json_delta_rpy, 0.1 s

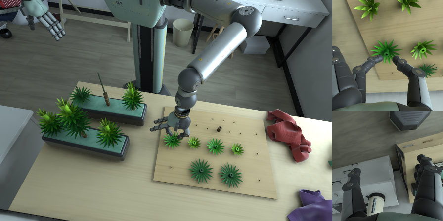R 372 -318 252, 0 0 -100, 0 100 0, 126, tips 0 -75 145, 23 74 147, 0 74 147, -23 74 147. L 573 391 65, 14 0 -99, 3 100 0, 21, tips 0 21 145, 23 -102 130, 0 -18 146, -23 -102 129. Base. Camera 942 411 805, -54 -11 -84, -31 95 8

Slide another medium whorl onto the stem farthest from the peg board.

{"left": {"position": {"x": 0.3, "y": -0.5, "z": -0.1}}}
